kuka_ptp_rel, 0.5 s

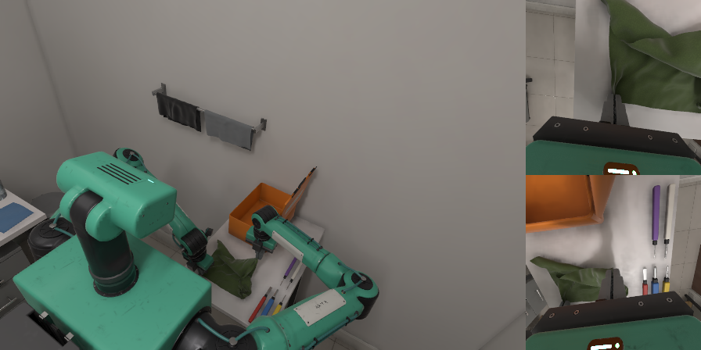R joints 77 29 -89 102 77 -87 70, 553 -77 99, 2 1 -100, 6 -100 0, 2. L joints 85 30 -118 125 -122 70 -78, 421 97 21, 17 0 -99, -4 -100 -1, 2. Torso joints 651. Base. Camera -135 -372 1063, 72 34 -61, 49 -86 10

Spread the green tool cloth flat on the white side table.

R: PTP_REL {A1 -0.79, A2 0.48, A3 -0.19, A4 -0.62, A5 -1.67, A6 1.01, A7 2.28}
R: GRIP(2.9)
L: PTP_REL {A1 0.74, A2 0.39, A3 -0.61, A4 1.23, A5 -0.18, A6 0.08, A7 -2.24}
L: GRIP(3.0)
